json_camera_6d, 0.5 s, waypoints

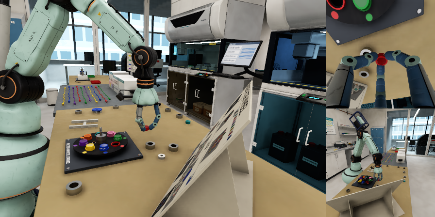R -66 67 717, -2 96 28, 40 -25 88, 19, tips 0 -15 146, 16 9 146, -16 9 146. Base. Camera 328, 4 -96 -27
{"arm": {"position": [-0.066, 0.067, 0.717], "rotation": [-0.915, -0.131, 0.381, 0.402, -0.246, 0.882], "gripper": 0.019, "thumb": [0.000, -0.015, 0.146], "index": [0.016, 0.009, 0.146], "middle": [-0.016, 0.009, 0.146]}, "base": [0.000, 0.000, 0.000]}

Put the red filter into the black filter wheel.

{"arm": {"position": [-0.147, 0.082, 0.645], "rotation": [-0.924, -0.127, 0.361, 0.382, -0.242, 0.892], "gripper": 0.004, "thumb": [0.000, -0.005, 0.141], "index": [0.002, 0.002, 0.139], "middle": [-0.002, 0.002, 0.139]}, "base": [0.000, 0.000, 0.000]}
